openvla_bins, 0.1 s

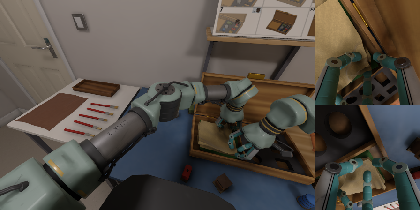R 324 183 513, -25 71 66, -93 0 -36, 23, tips 0 -20 147, 17 9 146, -17 9 146. L 336 94 614, 22 60 77, 32 -79 52, 27, tips 0 21 147, 19 -11 147, -18 -11 147. Base. Head 15 40. Camera 525, 0 -76 -64

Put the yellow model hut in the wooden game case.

128 125 126 128 128 128 41 128 128 128 128 128 128 128 128 128 128 125 126 128 128 128 48 128 128 128 128 128 128 128 128 128 128 128 128 128 128
